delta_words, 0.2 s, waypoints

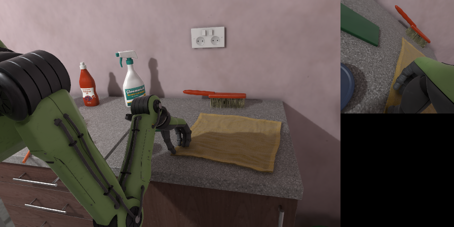R -21 474 732, 14 99 -4, 54 -4 84, 31, tips 14 23 124, 21 71 125, 4 69 126, -13 69 122. Camera 1361, -4 43 90, 100 9 0

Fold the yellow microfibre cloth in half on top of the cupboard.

R right 5 down 3 away 7 close 19t501508500i500489500m500487500r500487500
